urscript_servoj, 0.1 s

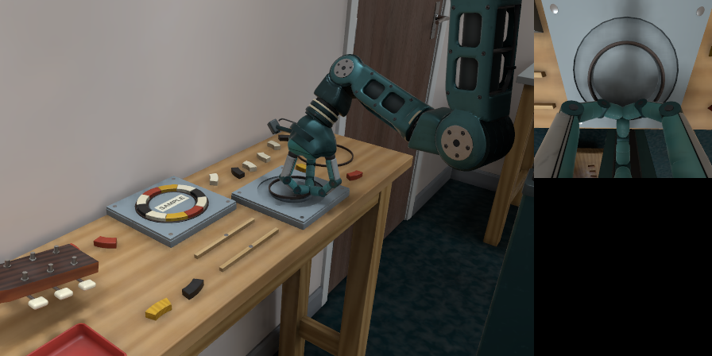R joints 21 -16 121 39 -92 109, 306 -12 28, 0 0 -100, -56 -83 0, 2, tips 0 -9 136, 6 4 137, -11 6 136. Torso joints 771. Base. Camera -85 801 508, 46 -77 -45, -85 -53 3
servoj([0.3639, -0.2873, 2.1058, 0.6765, -1.6142, 1.9072])
rq_move(251)
set_thumb([0.000, -0.009, 0.136])
set_index([0.006, 0.004, 0.137])
set_middle([-0.011, 0.006, 0.136])
set_torso([0.771])
set_base([0.000, 0.000, 0.0000])

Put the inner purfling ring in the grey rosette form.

servoj([0.3665, -0.2954, 2.0874, 0.6767, -1.5937, 1.8886])
rq_move(255)
set_thumb([0.000, -0.006, 0.133])
set_index([0.000, 0.001, 0.133])
set_middle([-0.006, 0.004, 0.133])
